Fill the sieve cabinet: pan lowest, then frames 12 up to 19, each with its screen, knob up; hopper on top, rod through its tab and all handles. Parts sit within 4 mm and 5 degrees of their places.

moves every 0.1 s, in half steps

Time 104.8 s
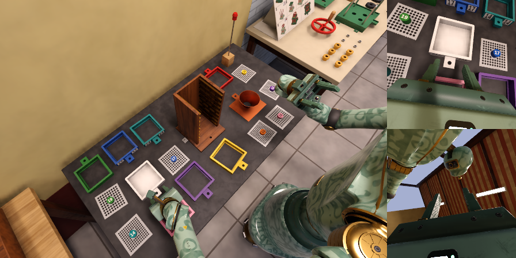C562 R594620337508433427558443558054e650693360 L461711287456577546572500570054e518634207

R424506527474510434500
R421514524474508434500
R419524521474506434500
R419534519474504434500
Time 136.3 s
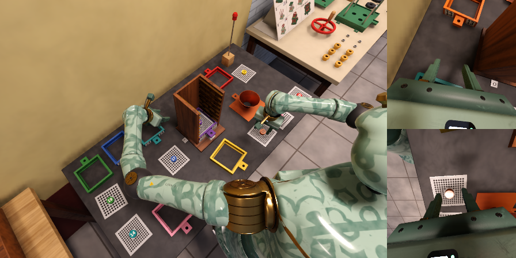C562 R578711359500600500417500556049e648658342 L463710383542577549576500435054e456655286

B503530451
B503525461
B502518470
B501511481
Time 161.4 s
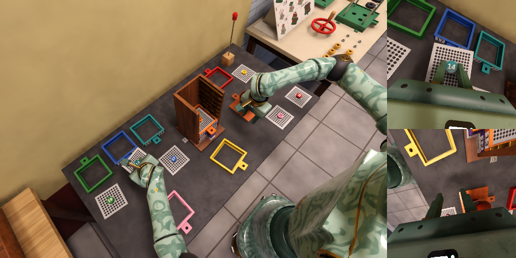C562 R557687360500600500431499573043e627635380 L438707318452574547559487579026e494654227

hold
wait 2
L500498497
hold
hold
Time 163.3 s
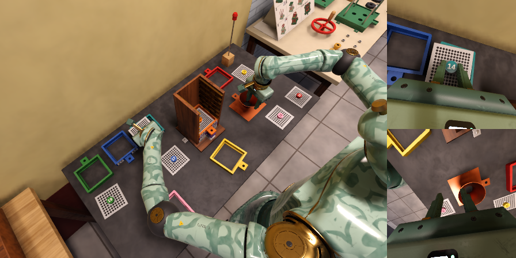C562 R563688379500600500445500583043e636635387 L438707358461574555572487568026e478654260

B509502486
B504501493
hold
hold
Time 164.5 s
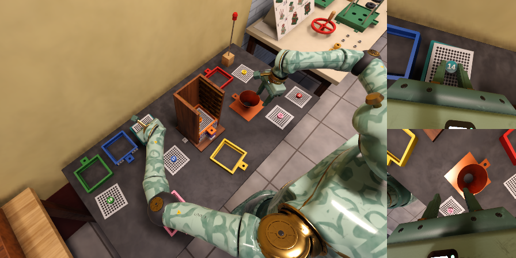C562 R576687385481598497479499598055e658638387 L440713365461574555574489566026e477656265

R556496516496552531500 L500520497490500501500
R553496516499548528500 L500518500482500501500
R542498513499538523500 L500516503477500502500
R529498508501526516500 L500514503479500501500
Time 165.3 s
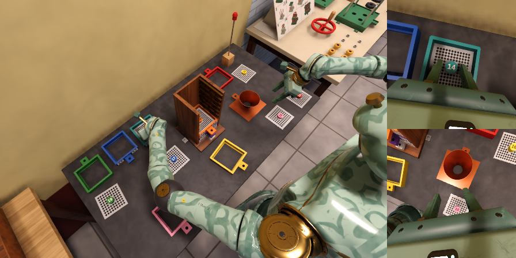C562 R588687389459591508519500598055e683639379 L440719365461582541574501568042e481656275

L501498499
L501494499
L500478500
L503462497501500501512
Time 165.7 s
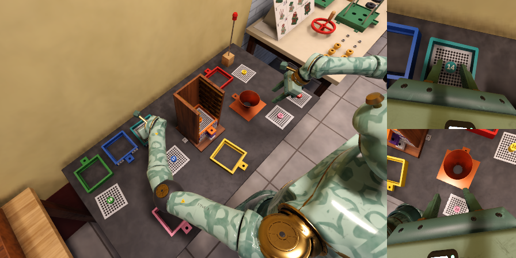C562 R588687389459591508519500598055e683639379 L440716365461582542574501568042e480656274

L521456478503500503500
L540462455506500503500
L556478440508500503500e472490417
L563494433507500504500
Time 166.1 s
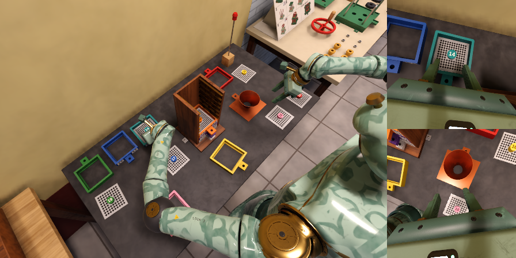C562 R588687389459591508519500598055e683639379 L449709355458579545573500568054e475653262

L554500444506500503500
L538500462506500503500
L519500479
hold
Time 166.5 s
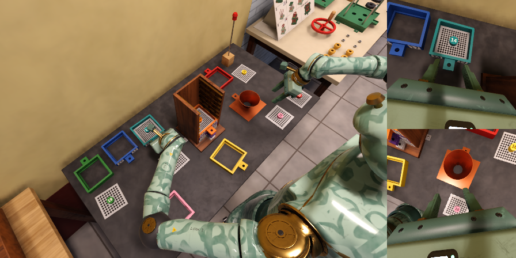C562 R588687389459591508519500598055e683639379 L456710348456576547573500568054e473654252

hold
hold
L497514503
L493528504
L493540504
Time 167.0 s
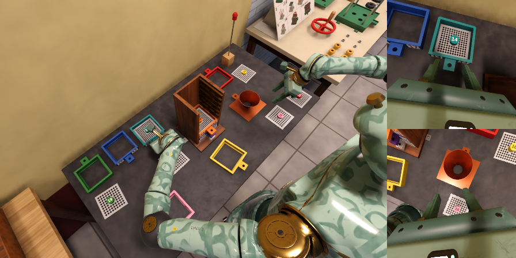C562 R588687389459591508519500598055e683639379 L455713349456577547573500568054e474655252

L493544504
L496536501500502500500
L500524500
L500512500500500500500
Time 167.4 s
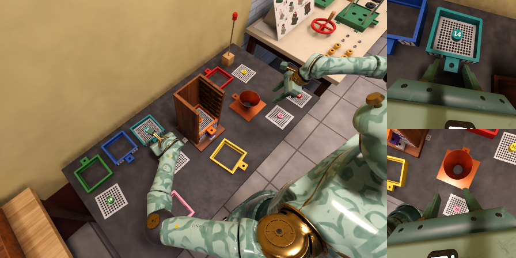C562 R588687389459591508519500598055e683639379 L454721350457577547574500567054e475658254

hold
hold
L501498499500500500462
hold
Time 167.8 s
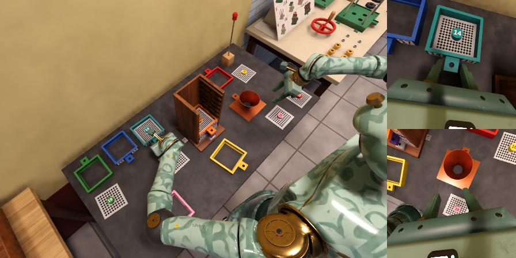C562 R588687389459591508519500598055e683639379 L454721350457577547574500568031e476659254

hold
hold
L500496500
L500476500
L500456500
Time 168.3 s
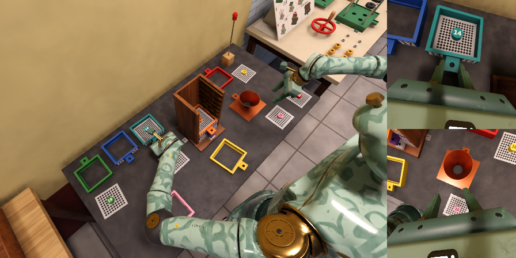C562 R588687389459591508519500598055e683639379 L454718350457577547574500568031e475658254

L500446500
L500452500e490476495
L497470500e493482498
L500490500
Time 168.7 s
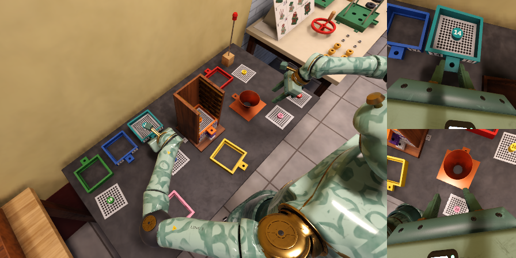C562 R588687389459591508519500598055e683639379 L454710350457577547574500567031e473653253

hold
hold
B500498503
B499493510
B498486522
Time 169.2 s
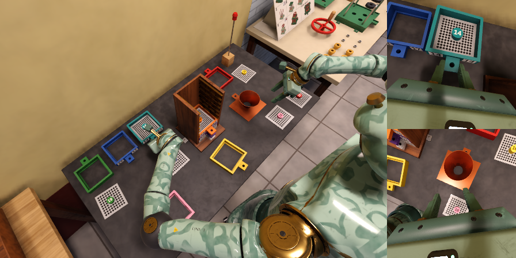C562 R588687389459591507518500598055e683639381 L453710348457577547573500568031e474654252

L501496499501500501500 B498478534
L501496499 B498470544
B497464553
B497459562
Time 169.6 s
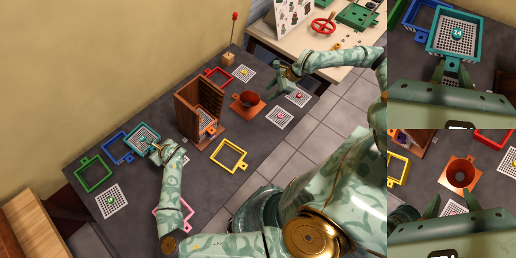C562 R582687392458591502505500600055e677639395 L454710334451577541564500577031e487654241

B497454569
B497451574
R501500501 B497448578
B497447580
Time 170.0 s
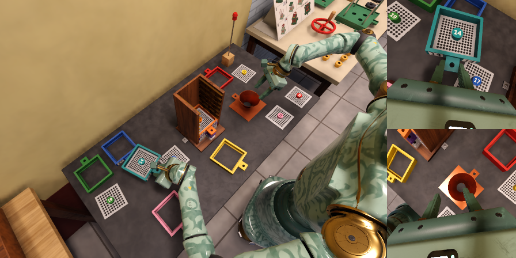C562 R570687394459591492481500598055e664639418 L460710307442577528543500590031e511654226

B497447580
B497449577
B498451574
B498454569
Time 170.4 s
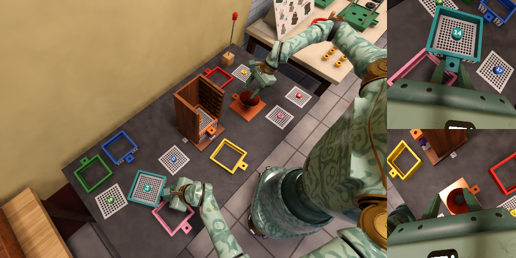C562 R559687394462591483459500591055e644639438 L471710284437577514522500598031e540654217

B497459562
B497465553
B497471544
B498478533
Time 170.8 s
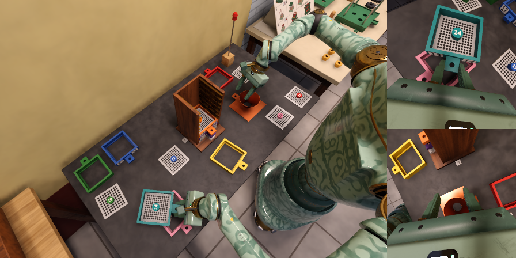C562 R552687392465591477446500584055e628639450 L482710270436577504507500600031e561654214

B499486522
B499493510
hold
hold
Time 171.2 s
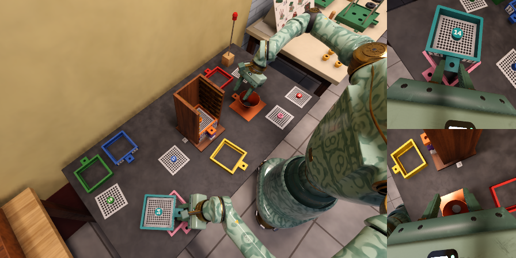C562 R550687392465591476443500583055e624639452 L484710268436577503504500600031e567654214

hold
hold
R494506517500510500500 L518492513500504500500
R483512538499522501500 L537484528499508501500
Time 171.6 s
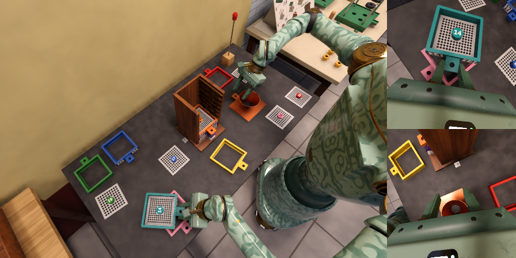C562 R549688394464591478448500585055e624639452 L486709270436577504506500600031e567653214

R473520561500538503500 L558476544500514503500
R462526579500548503500 L572470559501518501500
R457530589500554503500 L580468568500522500500
R457532592500556503500 L583470571497526500500
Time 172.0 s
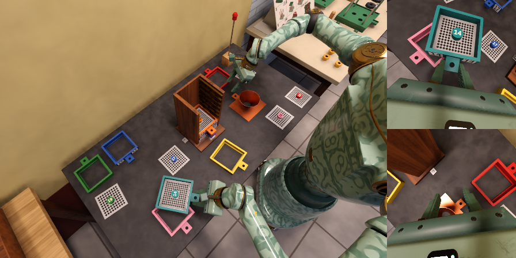C562 R542693409458590489476500597055e627640453 L499704281436576511518501598031e568653211

R457532592501556504500 L581470572500528500500e494494503
R457532592501556504500 L581470575500530500500e491494508
R459532593501556504500 L580470576500532500500e487498515
R460530595503558506500 L579472579500534500500
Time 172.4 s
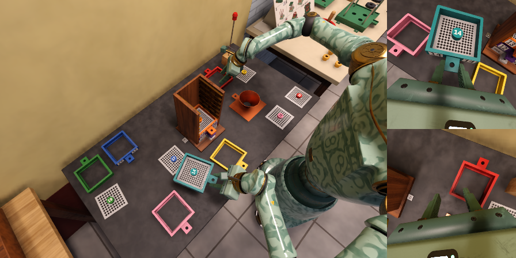C562 R532701431455589510522500598055e624643452 L518698298441577525541502591031e567652213

R460532592503558506500 L577474582500536500500
R460530592504556504500 L572476583501536499500
R462530591503556503500 L567480580501536499500
R465528585503552503500 L560482573501534499500
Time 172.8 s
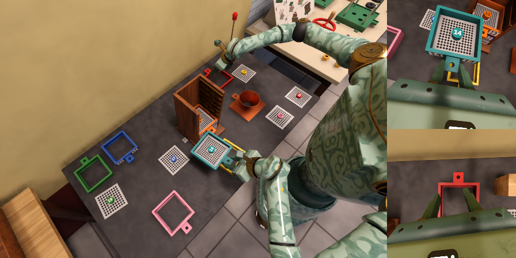C562 R524707448460588526555500583055e617647448 L532694313449577538561501579031e562654220

R474522566503540503500 L546486558503528500500
R482512545503528503500 L531490542503520500500
R491504522503516503500 L518494522503510500500
hold
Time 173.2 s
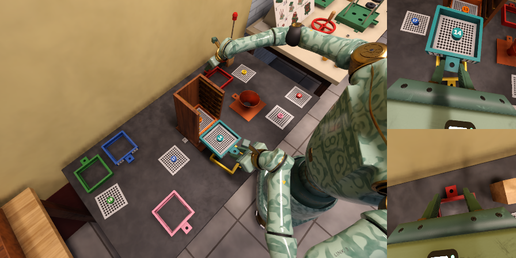C562 R520710459466587536573500569055e610650444 L539692323456577547573500569031e560655225

hold
hold
hold
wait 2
R494510505 L511516520
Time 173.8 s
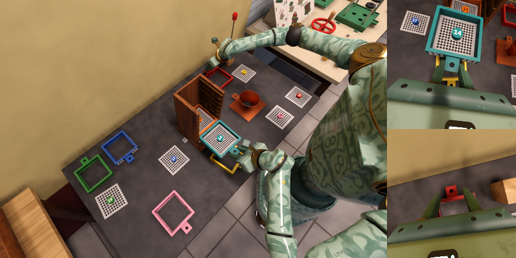C562 R520710459465587536572500569055e610650444 L539692323456577547573500569031e560655225

R487524509500498500500 L518532540500498500500e490524545
R483540514 L509526538
R484544512500498500500 L498508524
R490536507 L491500514
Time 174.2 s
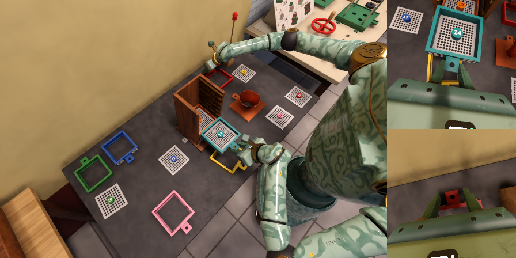C562 R516719462465587536572500570055e606653440 L540697330456577546572500569031e558658233

R497524503 L488498511
R501512501 L487498512
R503502500500500500462 L487498515
R501498499 L485498516
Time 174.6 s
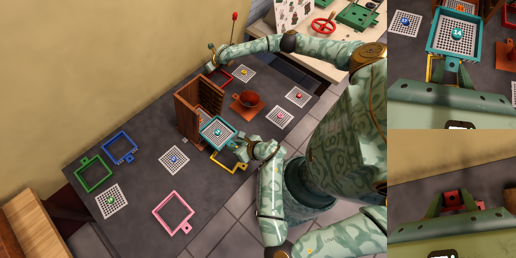C562 R516721462465587536572500570033e605655438 L537697333456577546572500569031e557658235

L482496519
R500498500 L478498523
L471498530
L458498542
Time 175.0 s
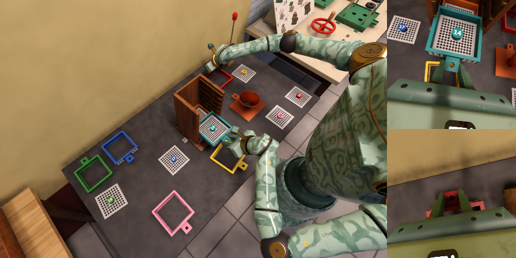C562 R516721462465587536572500570031e605655438 L531697339456577546572500569031e555658240

R500494500 L444498555
R500476500e501484507 L440500562500500503500
R500458500e504476513 L440500562499500501510
R501450499 L450500549
